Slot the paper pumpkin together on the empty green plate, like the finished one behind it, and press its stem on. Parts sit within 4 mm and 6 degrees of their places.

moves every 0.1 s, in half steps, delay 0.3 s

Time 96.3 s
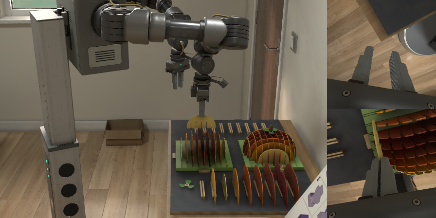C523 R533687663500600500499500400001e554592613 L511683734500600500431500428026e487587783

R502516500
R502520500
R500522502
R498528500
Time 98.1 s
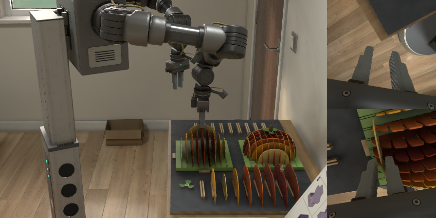C523 R534698663500600500499500400013e553599614 L511683734500600500431500428026e487587783

R501488522
R499502526
R500512516
R501522506
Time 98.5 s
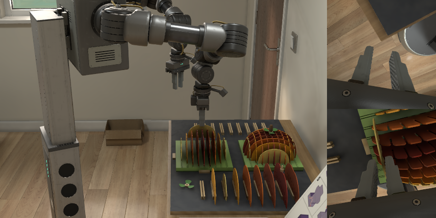C523 R533696664500600500499500400013e553598614 L511683734500600500431500428026e487587783

R500528500
R500530498
R500528498
R500522500
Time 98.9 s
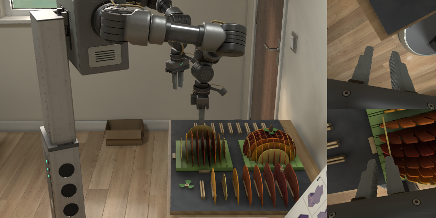C523 R533698667500600500499500400013e553599618 L511683734500600500431500428026e487587783

hold
hold
R502506500
hold
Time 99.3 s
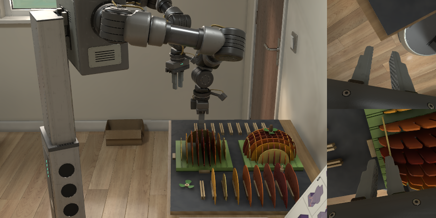C523 R533702667500600500499500400013e552603618 L511683734500600500431500428026e487587783

R502502500
R502488500
R504470498500502500500
R504444483500510500500
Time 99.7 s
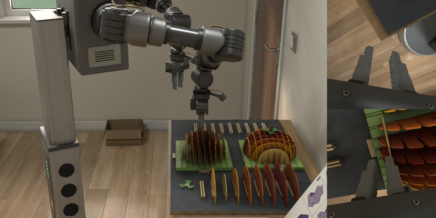C523 R533703667500600500499500400013e552603618 L511683734500600500431500428026e487587783

R504432465500518500513e511448458
R507450445500528500500e507460443
R510478432500534500500e503478427
R511496426500538500500
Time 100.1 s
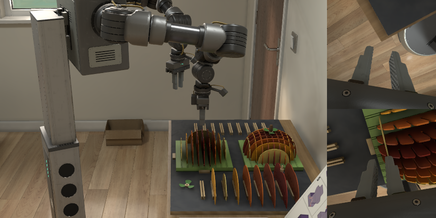C523 R534695665500600500494500400013e553599616 L511683734500600500431500428026e487587783

R513500424500540500500
R513502424500538502500
R511500424500538502500
R509500426500540500500
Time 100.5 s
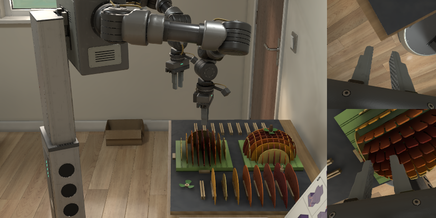C523 R536690652501600500470500405026e553593603 L511683734500600500431500428026e487587783

R511500426498540500500
R513500426498538500500
R513500426500538500500
R511500426500538500500e469490427
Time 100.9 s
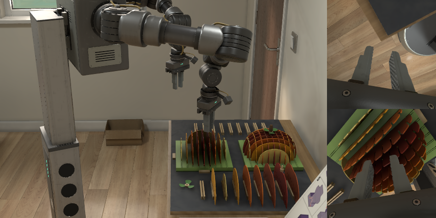C523 R538690636500600500445500417026e550593585 L511683734500600500431500428026e487587783

R511500426500538500500e467486429
R511500426500538500500
R511500426500540500500
R511500426500540500500
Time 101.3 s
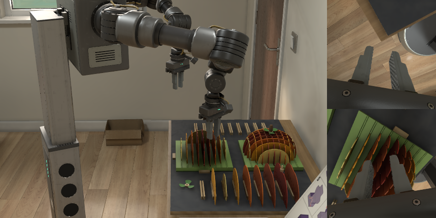C523 R541690621500600500424500435026e544592569 L511683734500600500431500428026e487587783

R511500426498538500500
R511500424498538500500
R511500426500538500500
R511502426500540500500
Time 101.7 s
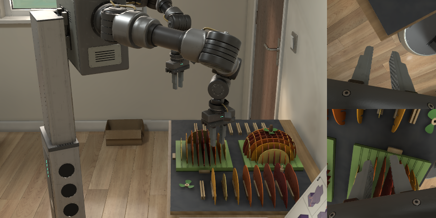C523 R543690606500600500409500458026e536591555 L511683734500600500431500428026e487587783

R511508426500538500500
R512532434500534500500
R509554444500528500500
R504558467500518500500
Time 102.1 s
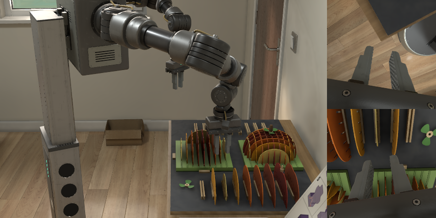C523 R545691591499600500401499485026e527590544 L511683734500600500431500428026e487587783

R503544488500508498500
R500524500
hold
R500500500
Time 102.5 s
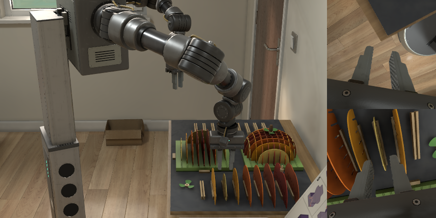C523 R547701581499600501400499502026e522592540 L511683734500600500431500428026e487587783

hold
hold
R500512500500500500490e509500509
R500524502
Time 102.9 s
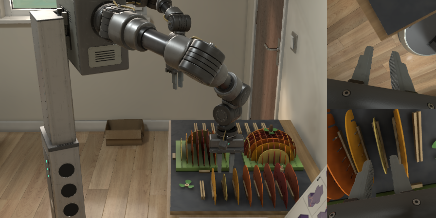C523 R547703581500600500400500502026e523594540 L511683734500600500431500428026e487587783

R500530502
R500530500
R500520498
hold
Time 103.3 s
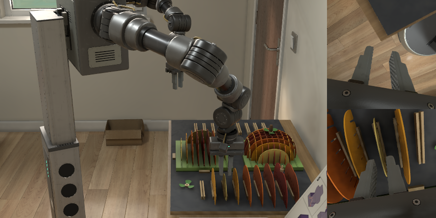C523 R547706581500600500400500502016e524594542 L511683734500600500431500428026e487587783

hold
R500498502500500500484
R500498502
hold
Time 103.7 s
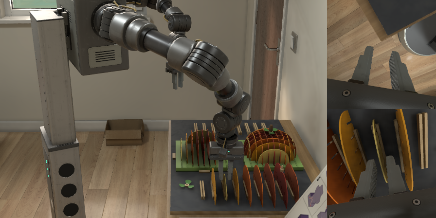C523 R547709581500600500400500502016e525596543 L511683734500600500431500428026e487587783

hold
hold
hold
R500484500
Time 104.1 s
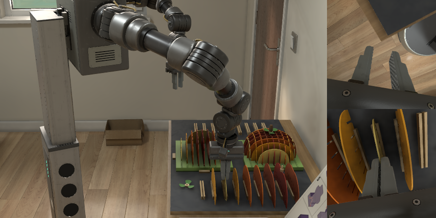C523 R547709581500600500400500502001e525596543 L511683734500600500431500428026e487587783

R500464500
R498434504500496500500
R497414510500490500500
R492412519498480500500
R489424527498470500500
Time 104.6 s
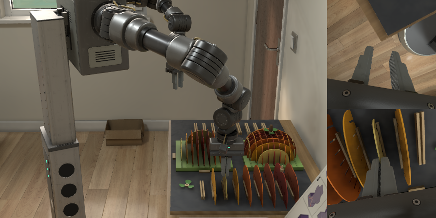C523 R547704581500600500400500501001e524594542 L511683734500600500431500428026e487587783

R488448532500464500500
R488466534500462502500
R488482534500462502500
R488490536500462500500e522492519
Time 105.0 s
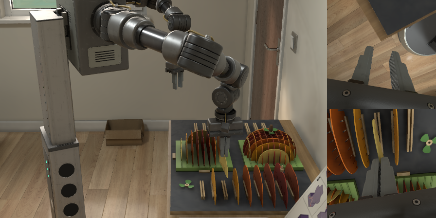C523 R546687585500600500401500485001e521589539 L511683734500600500431500428026e487587783

R486496536500460500500
R486498536500460500500
R486500534500462502500
R488500534500462500500
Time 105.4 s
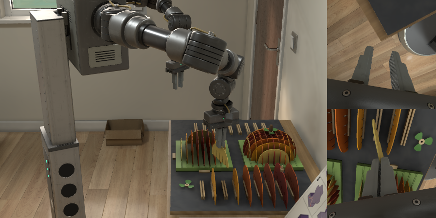C523 R543684592500600500409500459001e524587541 L511683734500600500431500428026e487587783

R488500534500462500500
R488500536500462500500
R488500536500462500500
R486500536500462500500
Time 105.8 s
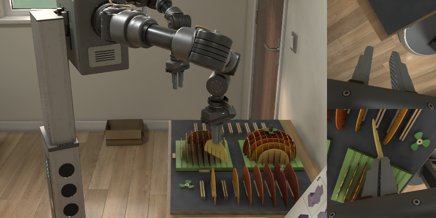C523 R541684599500600500423500436001e529587546 L511683734500600500431500428026e487587783

R486500534500462500500
R486500534500462502500e524500531
R488500534500462502500e524498531
R488500534502462500500e520500534
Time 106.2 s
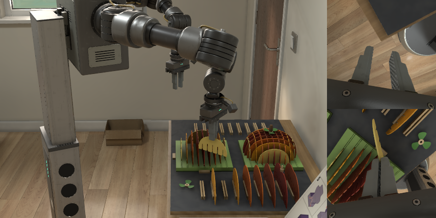C523 R538684606500600500443500418001e534588552 L511683734500600500431500428026e487587783

R488498536502462500500e520502534
R486500534500462500500e522502536
R488500534500462500500
R488500532500464500500
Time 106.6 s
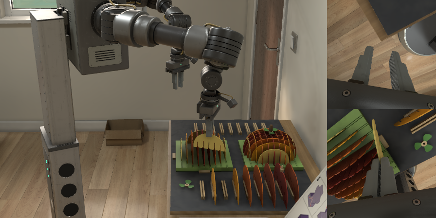C523 R536684613499600500468500405001e538588558 L511683734500600500431500428026e487587783

R491510525500472500500
R494520515500484500500
R497518506
R500508502500498500500
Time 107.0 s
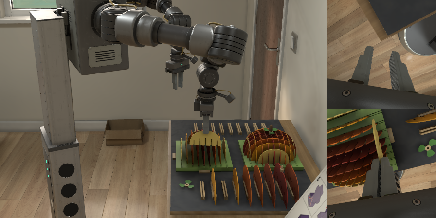C523 R533684620499600500494500400001e543589566 L511683734500600500431500428026e487587783

R500500500
hold
hold
hold
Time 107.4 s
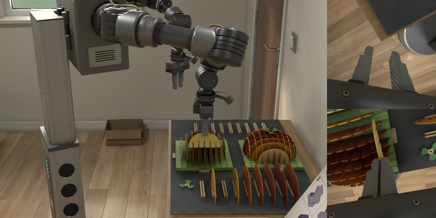C523 R533687621499600500499500400001e544591569 L511683734500600500431500428026e487587783

R502508500
R502516500
R500522498
R500522498
R500528500
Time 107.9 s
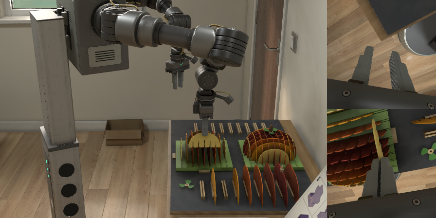C523 R533687621499600500498500400001e544591569 L511683734500600500431500428026e487587783

R498534500
R500534500
R500532500
R502520500
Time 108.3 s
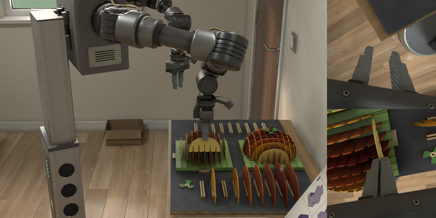C523 R533692621499600500499500400001e544595569 L511683734500600500431500428026e487587783

R500510498502500498500
hold
R500502500
hold
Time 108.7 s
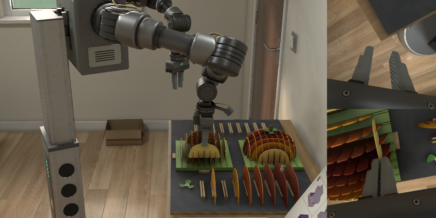C523 R533698621499600500498500400001e544598570 L511683734500600500431500428026e487587783

R500502500500500500512
hold
hold
R500500500
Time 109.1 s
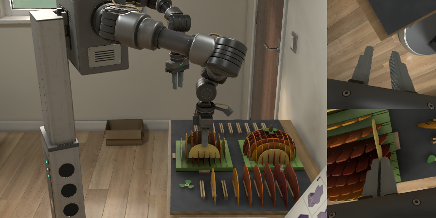C523 R533698621500600500498500400001e543599569 L511683734500600500431500428026e487587783

R500492500
R500482500
R499480494
R500488480
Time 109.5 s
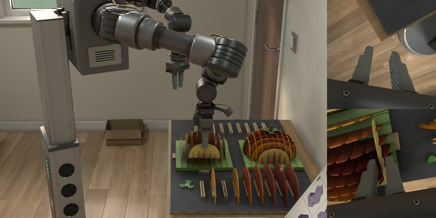C523 R533699621500600500498500400013e543599569 L511683734500600500431500428026e487587783

R499502474e489494479
R500514484e495500491
R499522494
R500526500
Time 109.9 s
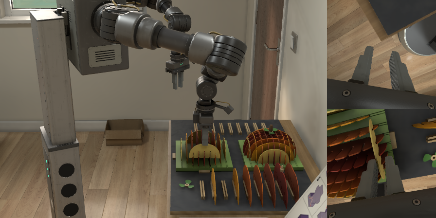C523 R533696619500600500498500400013e542597567 L511683734500600500431500428026e487587783

R500530500
R500528500
R500522498
hold
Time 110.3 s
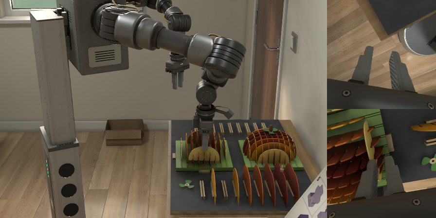C523 R533700618500600501498500400013e542598565 L511683734500600500431500428026e487587783

hold
hold
R502488500
R504472498498504500500
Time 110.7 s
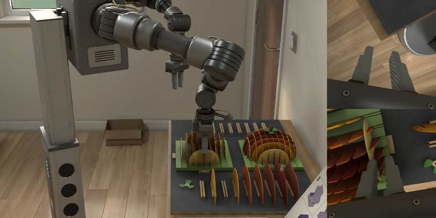C523 R532703618500600501499501400013e541600566 L511682734500600500431500428026e487587783

R503462490498514500500
R502464480500526500513
R501476472500534500500
R504492469500538500500
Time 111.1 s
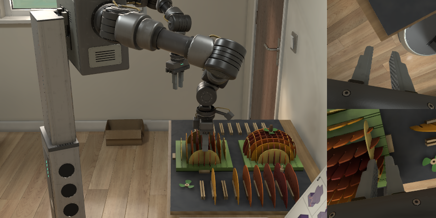C523 R533699617499600500497500400013e541599565 L511683734500600500431500428026e487587783

R504500467500538500500
R506502467500540500500
R504500469500540500500
R502498469500540500500
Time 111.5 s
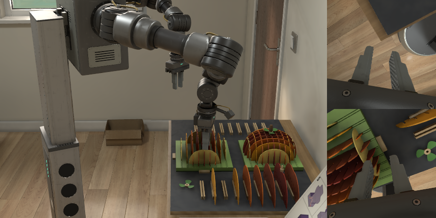C523 R534695612500600500473500404026e538596559 L511683734500600500431500428026e487587783

R502498468500540500500
R504500467498540500500e483492476
R504502467498538500500e483492476
R506500469500538500500e481490476
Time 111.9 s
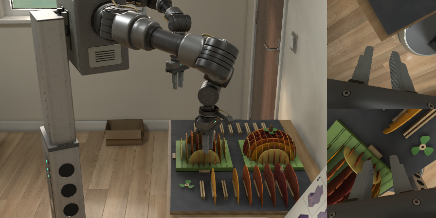C523 R534695605500600501447500415026e534595553 L511683734500600500431500428026e487587783

R504500469500540500500
R504500469500540500500
R502500468500538500500
R504500467500538500500
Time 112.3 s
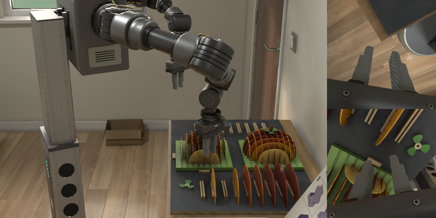C523 R535695598500600500425500433026e530593548 L511683734500600500431500428026e487587783

R504500467500540500500
R504500469500540500500
R502498469500540500500
R504498469500538500500
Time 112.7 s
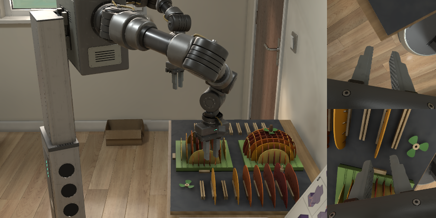C523 R536695592500600500410500457026e525592543 L511683734500600500431500428026e487587783

R504500467500538500500
R504502469500538500500
R501512478498530500500
R502520486498518500500
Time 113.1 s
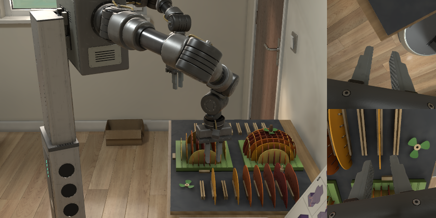C523 R537695585500600501401500483026e520592538 L511683734500600500431500428026e487587783

R501516494
R500506498
hold
R498500500
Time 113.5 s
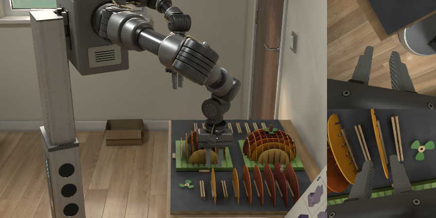C523 R537698581499600500400499502026e518592536 L511683734500600500431500428026e487587783

hold
R500506500500500500490
R500518500
R500528500
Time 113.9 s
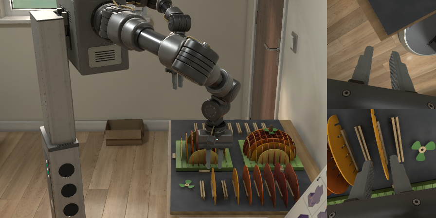C523 R537698581500600500400500501026e518592536 L511683734500600500431500428026e487587783

R500532502
R500526502
hold
hold
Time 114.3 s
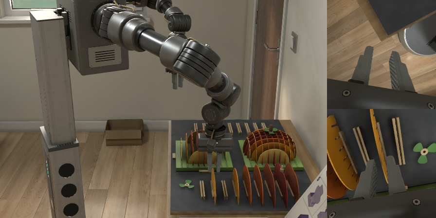C523 R537702581499600500400499502016e519593537 L511683734500600500431500428026e487587783

hold
R500498500500502500484
hold
R500500500
hold
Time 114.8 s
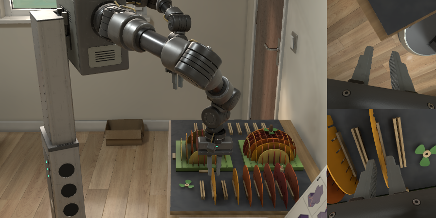C523 R537705581500600500400500502016e520595538 L511683734500600500431500428026e487587783

hold
hold
R500484500
R500462500
R500430504500498498500
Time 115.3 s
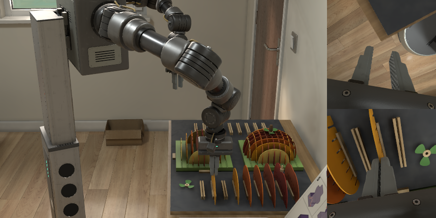C523 R537705581499600500400499502001e520595538 L511683734500600500431500428026e487587783

R499408510500494498500
R497398527500484500500e495464491
R497406543500474502500
R497428557500466502500
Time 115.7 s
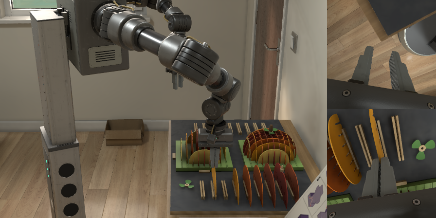C523 R538695582500600500400500501001e518592536 L511683734500600500431500428026e487587783

R497454563500462500500
R496478567500462500500
R496490569500460500500
R494496569498460500500e562494563
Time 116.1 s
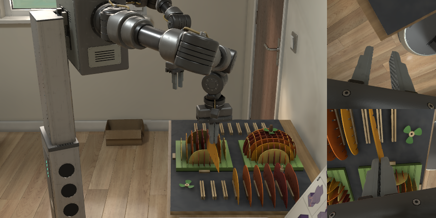C523 R537678591500600500402500482001e519586537 L511683734500600500431500428026e487587783

R494498569500460500500e561482569
R496500569500460502500
R496500567500460502500
R496500567500462500500
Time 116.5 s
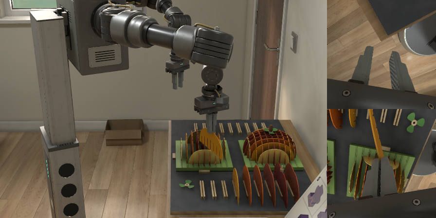C523 R536676604500600500410500456001e530586547 L511683734500600500431500428026e487587783

R496500567500462500500
R496500569502460500500e542486580
R494498569502460500500e536480580
R496498567500460500500e532486581
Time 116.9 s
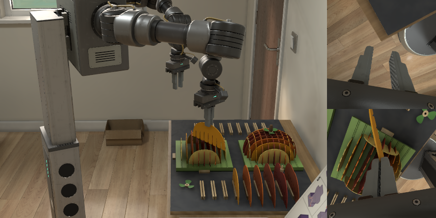C523 R536676618500600500426500433001e541584561 L511683734500600500431500428026e487587783

R494500565500462500500e527494573
R498498567502462500500
R496500567502460500500
R496502567500460500500
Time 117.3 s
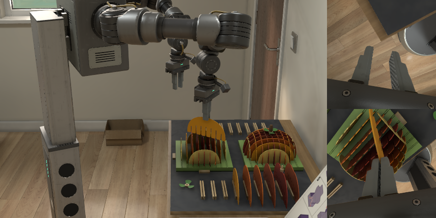C523 R535676632500600500448499414001e548581578 L511683734500600500431500428026e487587783

R496498567500460500500
R496498569500460500500
R496500565500462500500
R496512547502474500500
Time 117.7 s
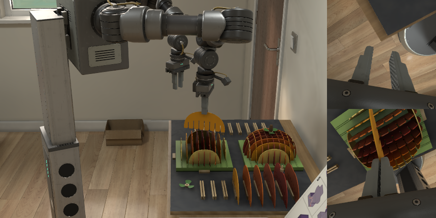C523 R534676646500600500474500403001e553581593 L511683734500600500431500428026e487587783

R497520527502486500500
R499516510
R500506502500498498500
hold
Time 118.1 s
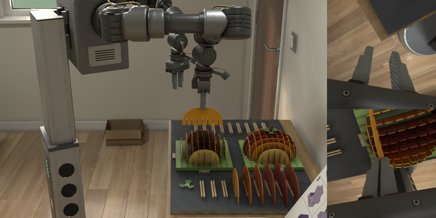C523 R533677657500600500496500400001e554582606 L511683734500600500431500428026e487587783

hold
hold
R500506500
R500514498
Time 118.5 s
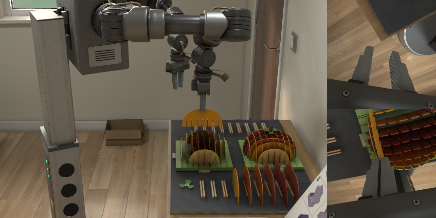C523 R533679658500600500498500400001e554584608 L511683734500600500431500428026e487587783

R500520498
R500520498
R500524500
R500530500
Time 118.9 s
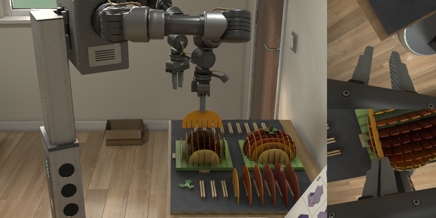C523 R533681658500600500498500400001e554585608 L511683734500600500431500428026e487587783

R498534500
R500538500e499522506
R500538500
R500538500
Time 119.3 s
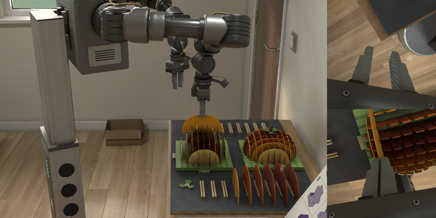C523 R533686658500600500498500400001e554589608 L511683734500600500431500428026e487587783

R500534500
R500528500
R500516500
hold
